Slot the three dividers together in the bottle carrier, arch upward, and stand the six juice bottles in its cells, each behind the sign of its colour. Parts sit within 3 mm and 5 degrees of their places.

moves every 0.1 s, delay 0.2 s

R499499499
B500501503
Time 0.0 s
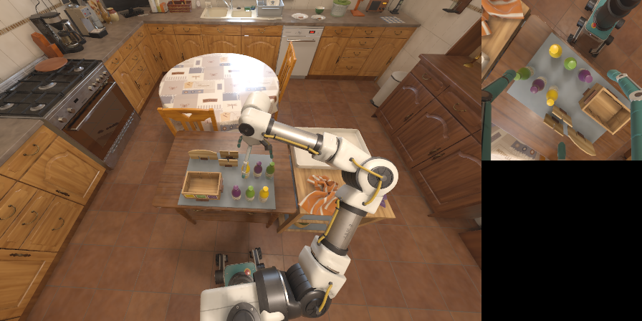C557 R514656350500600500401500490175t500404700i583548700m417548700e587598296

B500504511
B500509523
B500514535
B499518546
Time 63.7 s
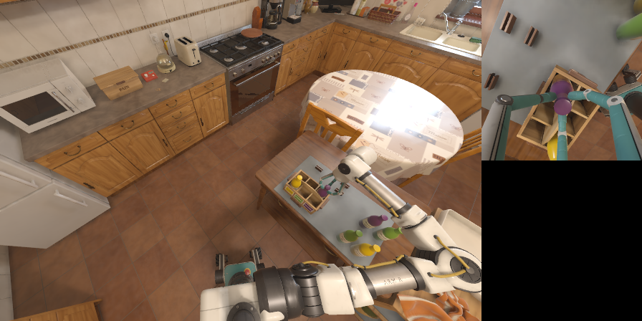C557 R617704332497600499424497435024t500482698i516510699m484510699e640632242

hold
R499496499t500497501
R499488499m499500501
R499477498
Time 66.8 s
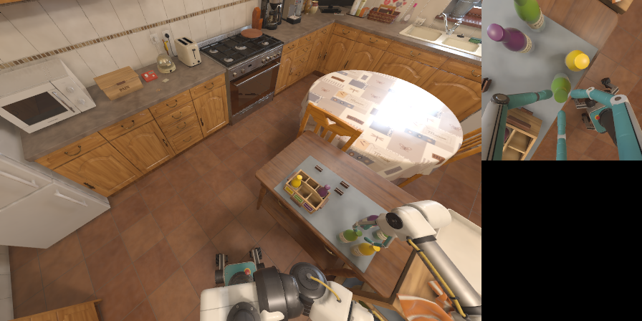C557 R636695275500600500423500436037t500475699i521512699m478513700e623620184

hold
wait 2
R498503499501499500500
R498509499
R498518499
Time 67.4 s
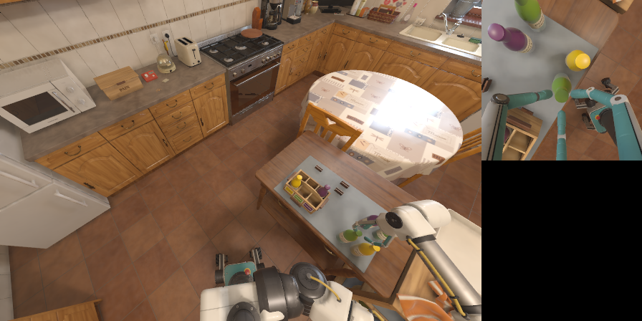C557 R636695275500600500423500436037t500475699i521512699m478513700e623620184

R499524498
R499524499
R499520499t500501501i499499501m503499500
R499513500t500507501i494496501m508496500
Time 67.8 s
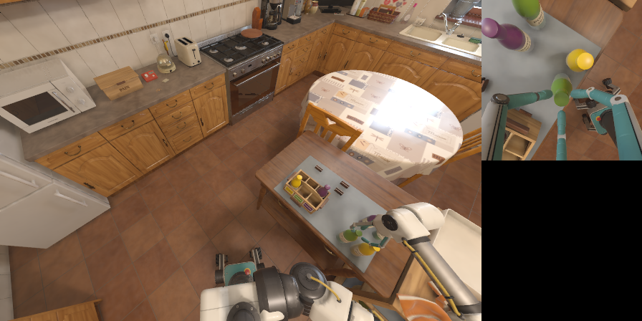C557 R636701275500600500424500435037t500475699i521512699m478513700e623621183

Rt500511500i490494500m510494500
R499503500t500505498i494497498m506496498
Rt500513495i483491493m517490493
R499500499t500523491i472484487m528484486
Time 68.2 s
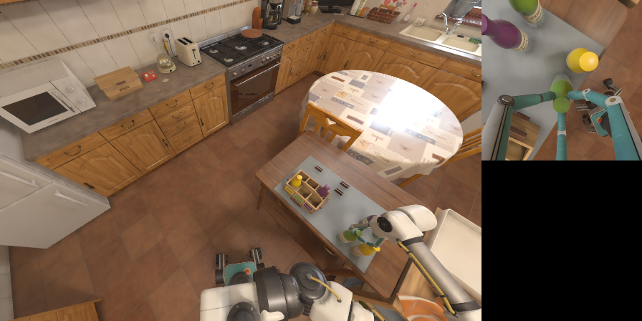C557 R636705275500600500424500435022t500482700i515508700m485509700e623621184

Rt500528489i466481483m535480483
hold
Rt500523492i472483487m530482486
Rt500518495i478487491m524485490
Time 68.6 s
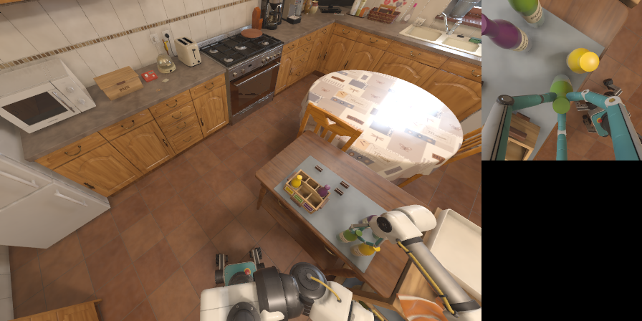C557 R636706275500600500424500435019t500484698i513508698m486508698e623621184

hold
R498496500t500518494
R498491500t500520493i476486489m525484488
R494482505t500518493i477487490m524485489
R489473513t500520493i475486489m525484488
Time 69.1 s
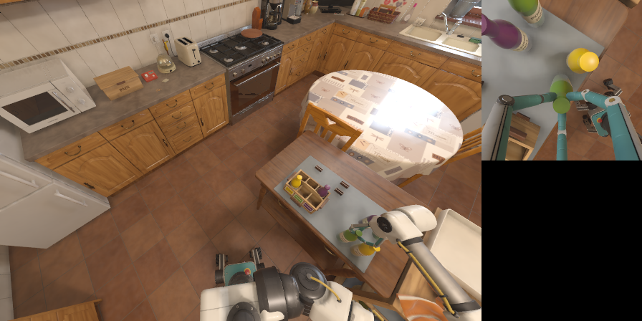C557 R636705275500600500424500435019t500484698i514508698m486509699e623621184

R479466525t500522492i472484487m529481486
R470462537t500525491i469482485m532479484
R463460546500500501500t500526489i467481483m534478482
R459460551t500526490
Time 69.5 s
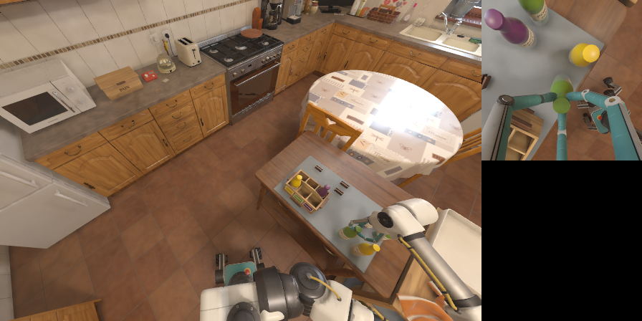C557 R633700278500600500424500435019t500484698i513508698m486509699e624620186

R457461553
R456462554500500501500
R456464554
R456468554500500501500
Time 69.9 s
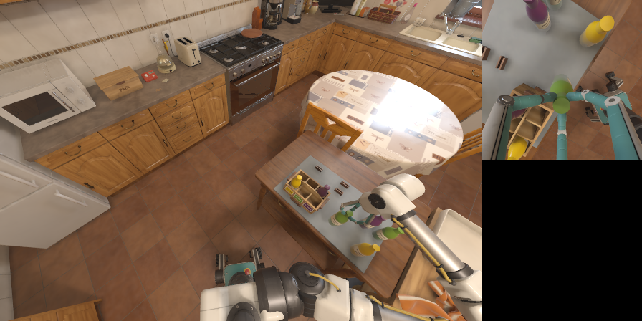C557 R621687295500600500424500435018t500484698i513508698m487508699e631620201

R457472552
R461478547500500502500e507516569
R466481542e495490551
R468484539e483464537
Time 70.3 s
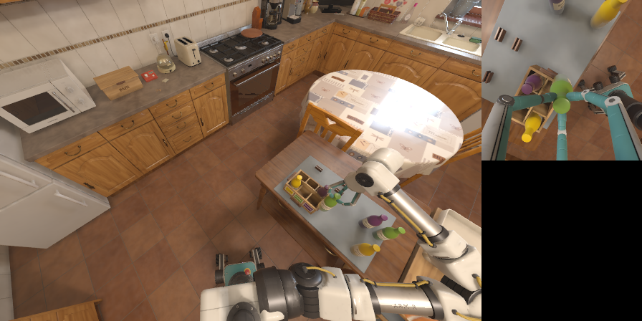C557 R609678312500600499424499435018t500484698i513508698m487508699e638624225

R466487540e476453534
R465491540501500501500e474457534
R470495535e478469531
R478496525e485481523
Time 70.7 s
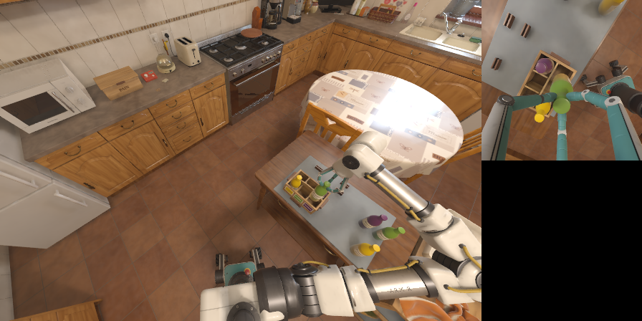C557 R599674325499600499424498435018t500484698i513508698m487508699e634616240

R487497514e492491513
R493497505
hold
hold
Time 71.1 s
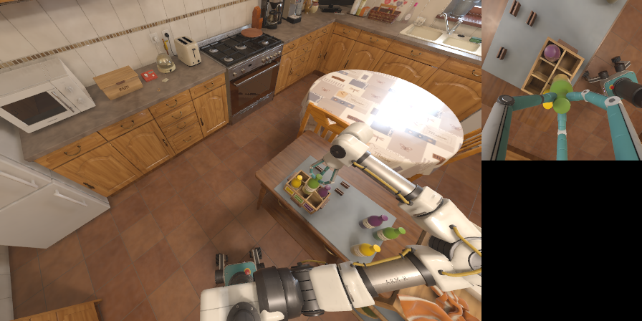C557 R593673333498600499424498435018t500484698i513508698m487508699e629607247

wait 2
R499497499
R500499499i468480484m533477482
R501504499
R502514499
R501529499
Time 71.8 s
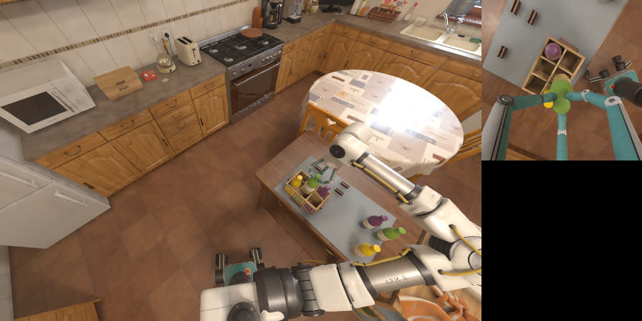C557 R593673333498600499424498435018t500484698i513508698m486508699e628607248

R500543499
R499555499
R499558498
R498553498
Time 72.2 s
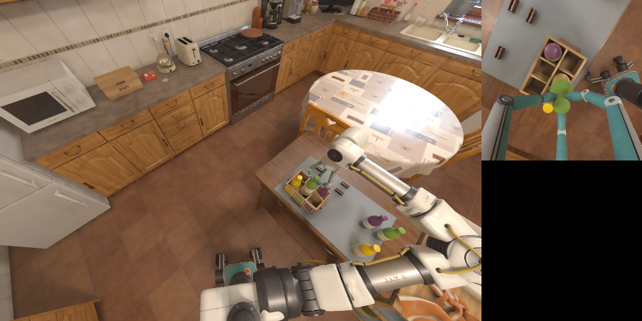C557 R594681333498600499424498435018t500484698i513507698m486508699e630610248

R498542498
R498528498
R499516498
R499507499
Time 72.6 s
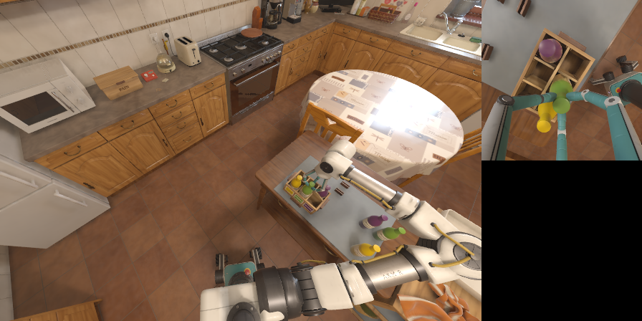C557 R594698333498600499424498435018t500484698i513507698m486508699e634618250

R499502499
R499500499
R499500499t500522493i472483487m529479485
R499500499t500519494i475485489m526481487
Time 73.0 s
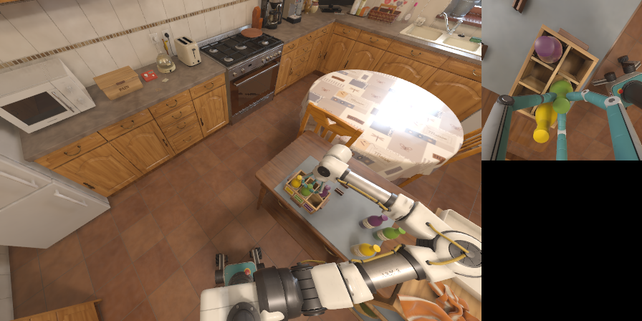C557 R594703333498600499424498435018t500484698i513507698m486508699e634621250

R498501499t500517494i478486490m524482488
R498502499t500516495i480488492m522484490
R499503499t500510497i488493495m514490494
Rt500502499i498499499m502498499
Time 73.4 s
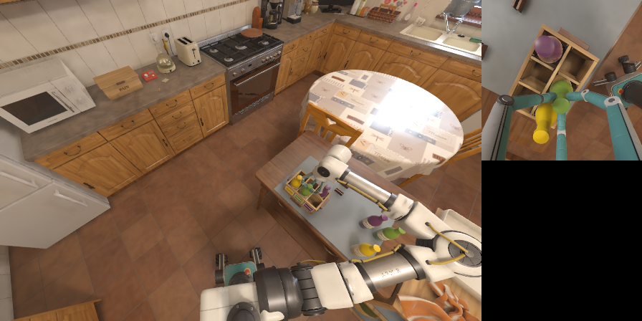C557 R594703333498600500424498435019t500483698i513507698m486508699e635621251

Rt500499500i501500500m499500500
Rt500498500i501500500m499500500
R500501499t500498500i501500500m499500500
Rt500497500i502501500m498501500
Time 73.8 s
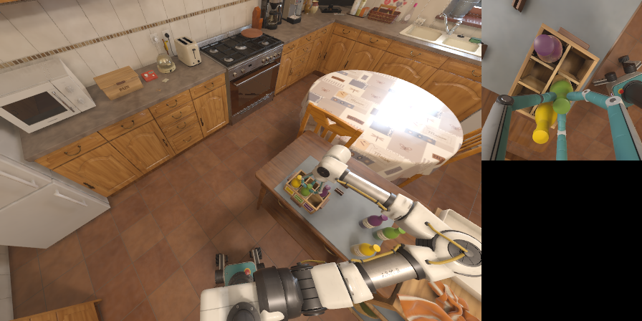C557 R594704334498600500424498435021t500483698i514509698m485509699e635621251

Rt500495500i506503500m495503500
Rt500495501i506503501m494504500
Rm496502500
Rt500498501
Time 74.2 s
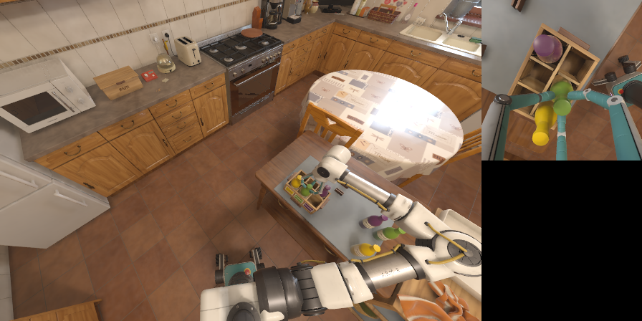C557 R594704333498600499424498435027t500480698i516509699m482510699e635621251

hold
R498498498
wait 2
R499499498
hold
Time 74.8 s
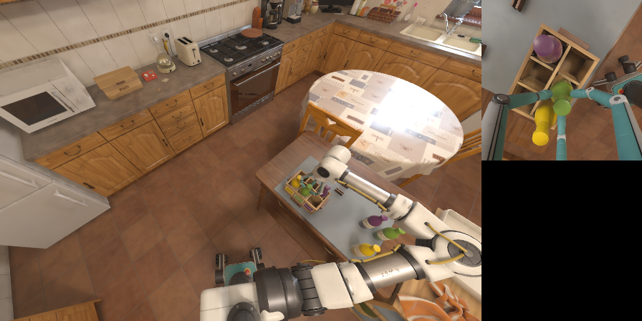C557 R594704333498600499424498435037t500475700i521512700m478512699e635621251

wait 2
R499489499
R499477498e497491496
R502462498
R506453495
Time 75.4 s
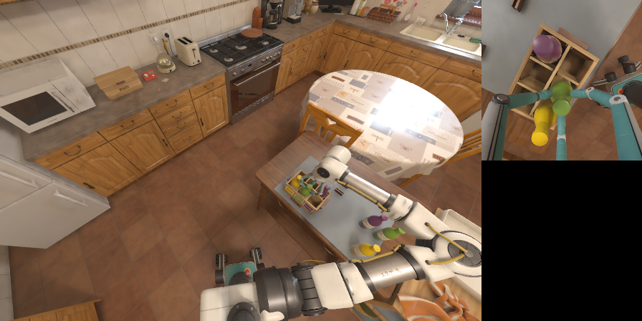C557 R594704333498600499424498435037t500475700i521512700m478512699e635621251

R523459487
R540473479e515522469
R554489472500500499500e517525460
R560498469e512515454
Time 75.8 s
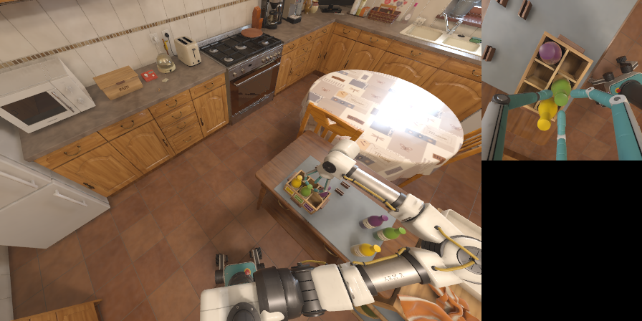C557 R596692332498600500424498435037t500475700i521512700m478512699e634617247

R562502467e504501452
R563504466e498491452
R564504466
R564504466
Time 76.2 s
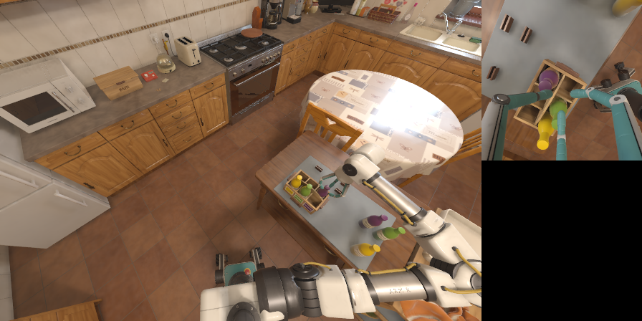C557 R613690323498600500424498435037t500475700i521512700m478512699e638623234

R565504466
R565504466500500498500
R565504467
R564504467
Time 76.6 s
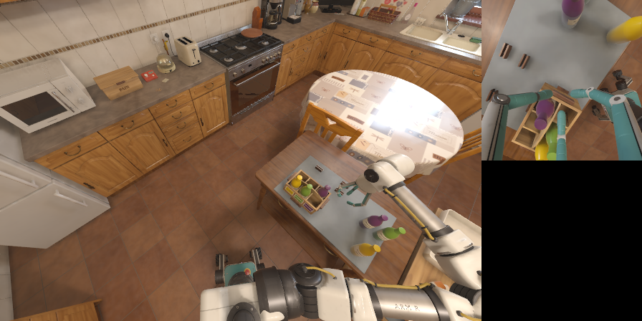C557 R632692313498600500424498435037t500475700i521512700m478512699e635619220

R564504467
R564504467
R560503469e498500489
R554503472
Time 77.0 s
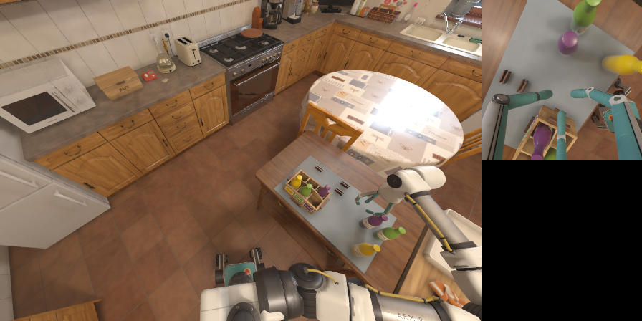C557 R650693304499600500424499435037t500475700i521512700m478512699e633617212

R542502477
R530501483
R518500489
hold
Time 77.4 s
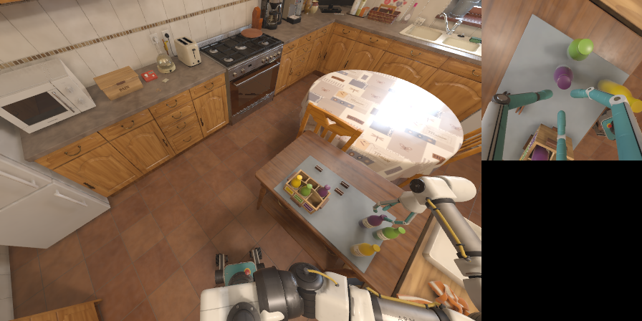C557 R669695294499600500424499435037t500475700i521512700m478512699e632618209

R502498497500500499500
hold
hold
R499503498
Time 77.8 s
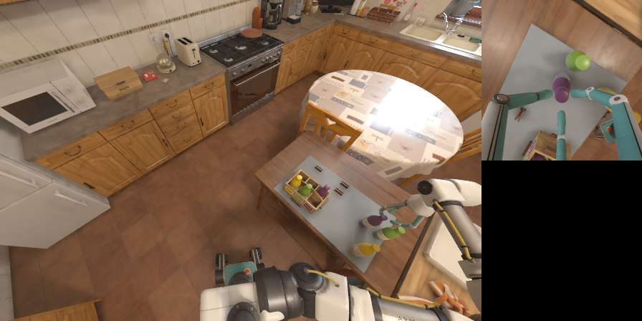C557 R674695292499600500424500435037t500475700i521512700m478512699e632618208

R498509497501501499500
R498518497
R498524498
R499523499500500500500
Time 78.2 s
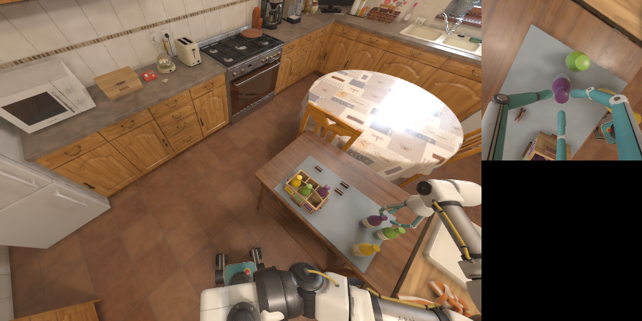C557 R674696291500600500424500435037t500475700i521512700m478512699e632618208

R499520500t500503500i497499500m502499500
R499513499t500509500i492496500m507497500
Rt500511500i491495500m510495500
Rt500505500i495497500
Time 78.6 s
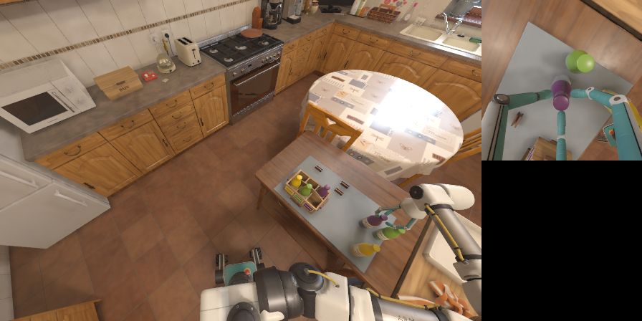C557 R674703291500600500423501436037t500475700i521512700m478512699e633619208

R499500499t500500499i497498500m499500500
Rt500511496i487493495m511493495
Rt500521492i476487489m523487490
Rt500522492i476486488m525486489
